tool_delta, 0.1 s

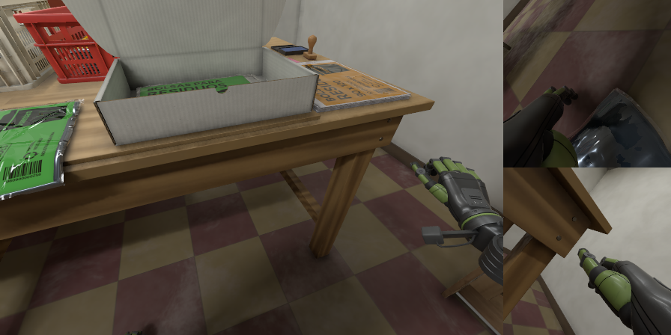R 425 378 375, 13 68 73, 11 -74 67, 0, tips 64 96 80, 23 80 105, 4 84 111, -13 78 106, -31 68 91. L -392 954 121, -2 100 -6, -11 -6 -99, 96, tips 15 36 106, 21 -130 107, 4 -130 108, -12 -131 104, -31 -125 83. Base. Head 10 40. Camera 990, 0 64 77, 100 0 0

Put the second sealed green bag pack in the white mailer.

R500500500500500500501t500500500i500500500m500500500l500500500 L497507504501501493500t499500500i500500500m500500500r500500500l500500500 B500500500
